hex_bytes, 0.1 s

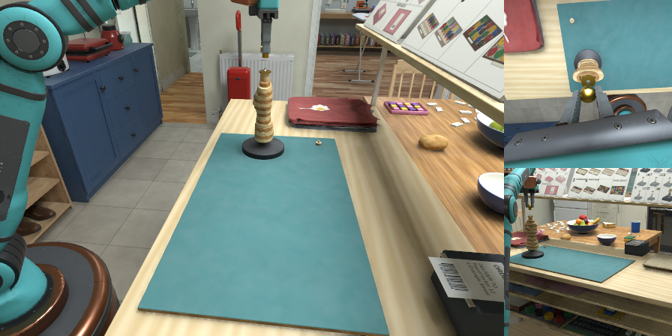R 37 143 861, 0 100 0, 6 0 -100, 27. Camera 461, 0 52 86, 100 0 0

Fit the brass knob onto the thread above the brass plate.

7FC800832800800800D87
